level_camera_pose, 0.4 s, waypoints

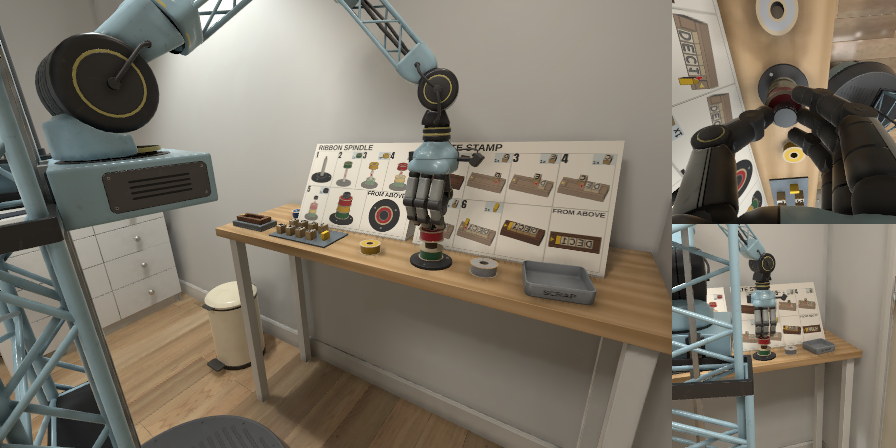R 214 234 732, -2 100 -2, -69 -3 -73, 26, tips 0 -24 175, 30 17 177, 0 25 179, -30 17 177. Base. Camera 347, -2 31 95, 100 6 0
R554558433498600498431497427026t500500500i500500500m500500500r500500500 B500500500

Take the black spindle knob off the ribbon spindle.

R553558433500600497506497400012t500509498m500491498
